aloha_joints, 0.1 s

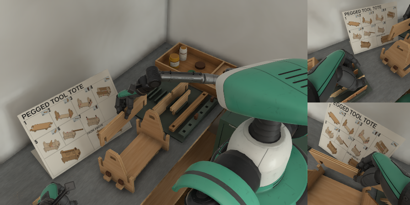R joints 59 33 -59 95 51 -68 55, 548 -37 204, -11 32 -94, 99 8 -9, 6, tips 14 37 125, 22 57 123, 3 58 123, -12 68 122, -28 71 109. L joints 64 90 -80 104 122 -36 -8, 439 336 194, -9 -49 -86, -98 17 0, 20, tips 15 -22 124, 15 -71 125, 6 -44 74, -10 -40 66, -21 -39 60. Torso joints 358. Base. Camera -97 566 1131, 45 -55 -70, -77 -63 0
[1.118, 1.578, -1.394, 1.821, 2.131, -0.634, -0.135, 0.21, 0.015, -0.022, 0.124, 0.015, -0.071, 0.125, 0.006, -0.044, 0.074, -0.010, -0.040, 0.066, -0.021, -0.039, 0.060, 1.030, 0.580, -1.036, 1.659, 0.885, -1.187, 0.962, 0.06, 0.014, 0.037, 0.125, 0.022, 0.057, 0.123, 0.003, 0.058, 0.123, -0.012, 0.068, 0.122, -0.028, 0.071, 0.109, 0.358, 0.000, 0.000, 0.000]

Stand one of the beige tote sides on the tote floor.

[1.118, 1.578, -1.394, 1.824, 2.129, -0.633, -0.133, 0.21, 0.016, -0.022, 0.124, 0.015, -0.071, 0.125, 0.006, -0.043, 0.074, -0.010, -0.040, 0.066, -0.021, -0.039, 0.059, 1.023, 0.510, -1.071, 1.645, 0.825, -1.188, 1.019, 0.00, 0.014, 0.054, 0.119, 0.021, 0.049, 0.120, 0.004, 0.051, 0.120, -0.012, 0.069, 0.122, -0.028, 0.071, 0.109, 0.358, 0.000, 0.000, 0.000]
